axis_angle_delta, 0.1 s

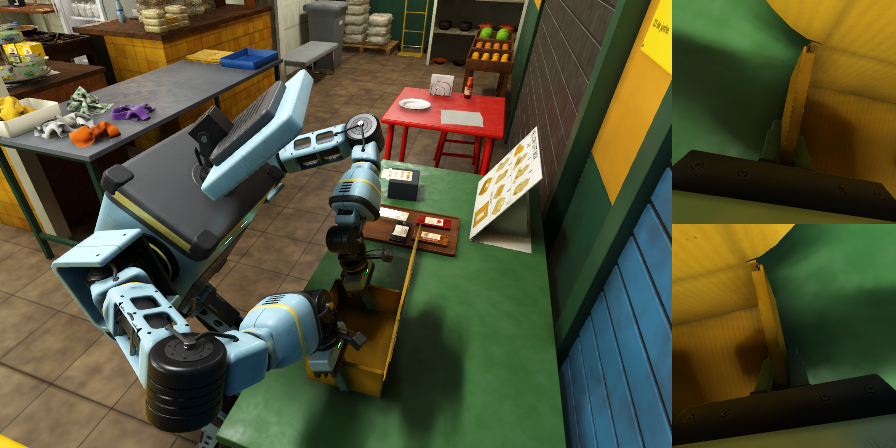R 495 -148 24, 38 -3 -93, 5 -100 5, 12. L 486 98 25, 36 4 -93, 4 -100 -2, 9. Base. Camera 643 -661 810, -26 78 -57, 94 33 1

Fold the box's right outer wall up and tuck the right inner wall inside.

right position: 0.1 0.1 -0.9; rotation: -0.85 -0.27 -0.45 1.1; gripper: 4.0
left position: 0.0 0.0 -0.5; rotation: 0.99 -0.15 0.00 2.2; gripper: 4.9
base: 0.0 0.0 0.0
